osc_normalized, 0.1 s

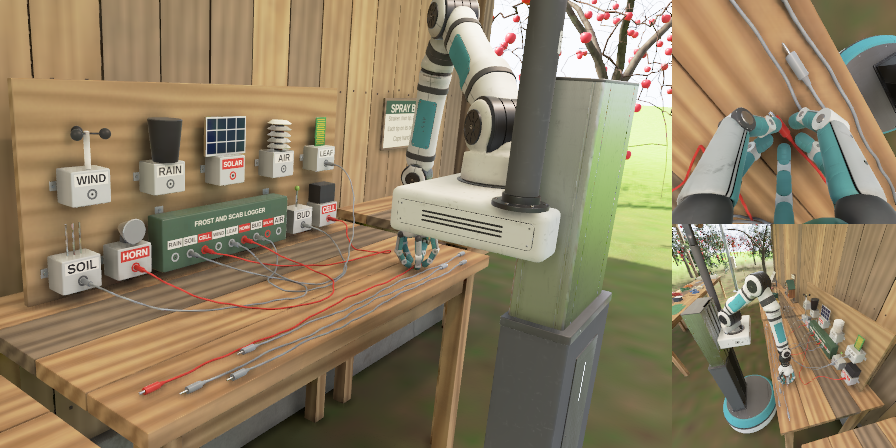R 372 -296 21, 0 -17 -98, 0 98 -17, 27, tips 0 -19 144, 22 -7 146, 13 18 146, -13 18 146, -22 -7 146. Base. Camera -370 1099 514, 58 -78 -25, -79 -60 6

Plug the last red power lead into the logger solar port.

[0.000, -0.013, -0.005, -0.025, -0.003, 0.000, 0.67, 0.000, 0.018, -0.003, -0.014, 0.000, 0.000, -0.011, -0.013, -0.001, 0.008, -0.013, -0.002, 0.017, 0.003, 0.000, 0.000, 0.000, 0.000]
